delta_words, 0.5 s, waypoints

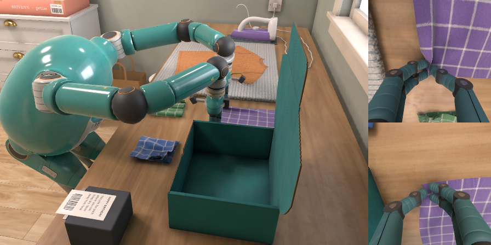R 98 604 919, 1 100 5, 22 -5 97, 1, tips 0 -12 146, 12 6 147, -12 6 147. L 141 605 1105, -1 100 -1, -22 -1 -97, 1, tips 0 8 145, 12 -11 147, -12 -10 147. Base. Camera 1382, 0 53 85, 100 0 0

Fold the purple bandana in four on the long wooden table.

R right 1 down 4 away 3 tipaway 0 close 1t500508500i500494500m500494500 L down 3 near 1 tipaway 0 close 1t500497500i500509499m500509499 B500500500
